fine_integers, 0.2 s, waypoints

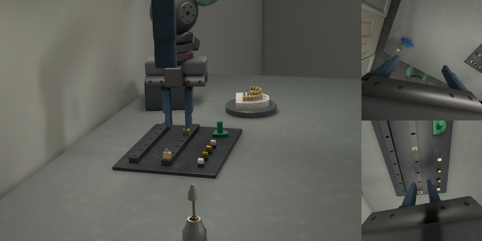R 765 -398 80, 0 0 -100, -99 16 0, 27. L 773 72 318, 0 0 -100, 0 -100 0, 110. Base. Camera 762 699 437, 0 -95 -31, -100 1 -4
76484,-39826,7974,20319,-23892,23,2701,77344,7227,31835,-31398,-4,36,11000,0,0,0

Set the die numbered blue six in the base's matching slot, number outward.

78532,-36052,6774,19040,-24919,-7,2701,77327,7169,31848,-31407,-1,17,11000,26,-7,3
